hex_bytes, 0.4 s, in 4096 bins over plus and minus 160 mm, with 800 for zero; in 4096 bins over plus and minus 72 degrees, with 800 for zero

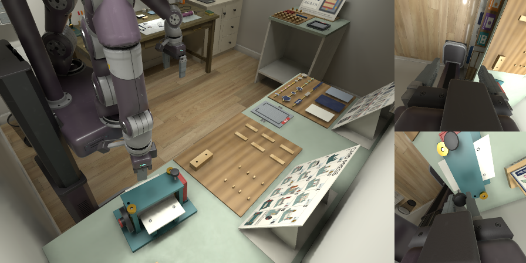R -144 598 443, -8 99 8, 36 11 -93, 28. L -76 532 946, 0 100 0, 70 0 -71, 94. Base. Camera 1679, 3 69 72, 100 -5 0

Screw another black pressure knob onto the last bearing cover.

5399B193077C8556B6CD37F28017FB800800800000800800800
